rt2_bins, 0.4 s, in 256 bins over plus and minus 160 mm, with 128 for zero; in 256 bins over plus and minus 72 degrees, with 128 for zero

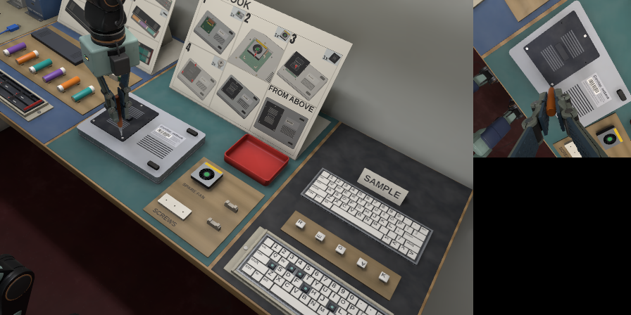R 461 -16 118, -1 0 -100, 96 -29 -1, 11. Base. Camera 21 -596 739, 59 35 -73, 59 -80 9

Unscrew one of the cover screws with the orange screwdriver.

0 127 130 128 127 127 37 244 128 128 128
